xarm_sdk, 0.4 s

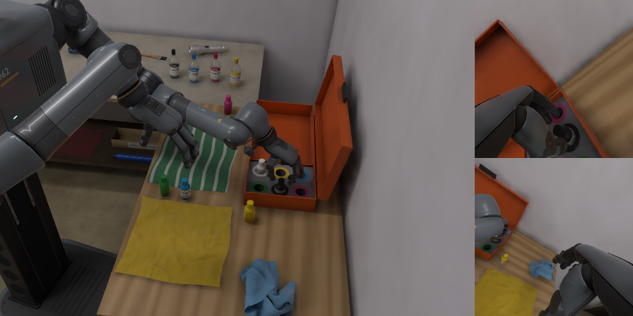R 503 -46 358, 0 0 -100, 100 0 0, 96, tips 17 -13 122, 29 106 124, 6 107 125, -18 107 121. L 723 224 90, -1 0 -100, -98 -21 1, 36, tips 17 -21 124, 26 -73 125, 6 -73 125, -13 -40 66. Base. Camera 861 -730 1027, -21 71 -67, 95 31 4
right.set_servo_cartesian([503.5, -45.8, 358.0, -180.0, 0.0, 90.0])
right.set_gripper_position(850)
right.move_thumb(16.8, -12.7, 121.9)
right.move_index(29.1, 105.9, 123.5)
right.move_middle(5.6, 107.0, 124.6)
right.move_ring(-18.0, 106.8, 121.1)
left.set_servo_cartesian([723.3, 224.3, 89.7, 179.7, 0.3, -77.9])
left.set_gripper_position(318)
left.move_thumb(16.9, -20.6, 123.9)
left.move_index(25.9, -73.1, 125.3)
left.move_middle(5.6, -72.9, 124.9)
left.move_ring(-13.1, -40.3, 66.5)
base.move(0.0, 0.0, 0.0)

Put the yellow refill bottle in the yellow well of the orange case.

right.set_servo_cartesian([503.3, -45.8, 358.1, -180.0, 0.0, 90.0])
left.set_servo_cartesian([710.9, 200.7, 120.8, 179.6, 0.3, -77.9])
left.set_gripper_position(317)
left.move_thumb(17.0, -20.7, 123.9)
left.move_index(25.9, -73.7, 125.3)
left.move_middle(5.6, -73.0, 124.8)
left.move_ring(-13.2, -40.3, 66.6)
